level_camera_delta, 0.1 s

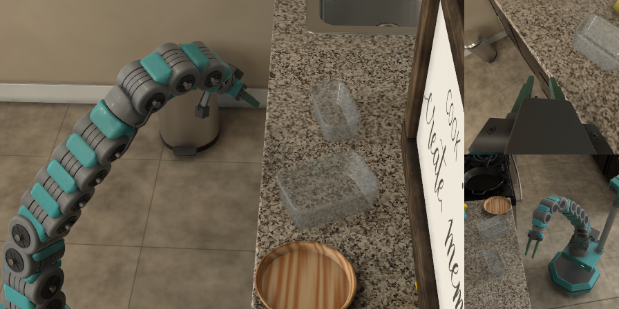R -4 1130 1396, 40 78 48, 74 4 -68, 32. Camera 2108, -2 68 73, 100 4 0

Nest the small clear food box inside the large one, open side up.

R541479506511496485500
